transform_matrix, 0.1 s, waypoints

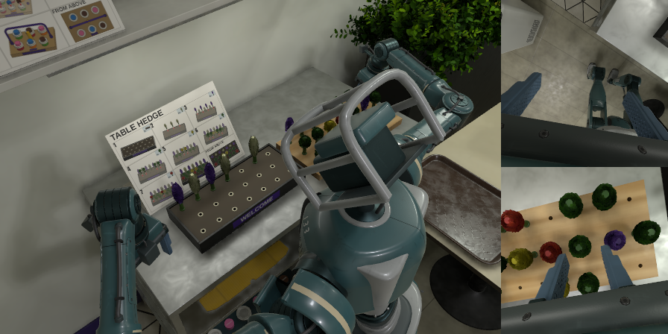R 276 -705 1027, 32 -11 -94, -32 -95 0, 44. L 361 297 1183, 1 0 -100, 0 -100 0, 110. Base. Camera -81 519 1897, 41 -57 -71, -84 -53 -6
right matrix: 0.891 -0.322 0.320 0.276 -0.302 -0.947 -0.112 -0.705 0.339 0.003 -0.941 1.027; gripper: 0.044
left matrix: 1.000 -0.001 0.009 0.361 -0.001 -1.000 0.000 0.297 0.009 0.000 -1.000 1.183; gripper: 0.110
base: 0.000 0.000 0.000

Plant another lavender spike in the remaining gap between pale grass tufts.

right matrix: 0.892 -0.323 0.317 0.254 -0.301 -0.946 -0.118 -0.751 0.338 0.010 -0.941 1.022
left matrix: 1.000 0.001 0.000 0.361 0.001 -1.000 0.001 0.297 0.000 -0.001 -1.000 1.183
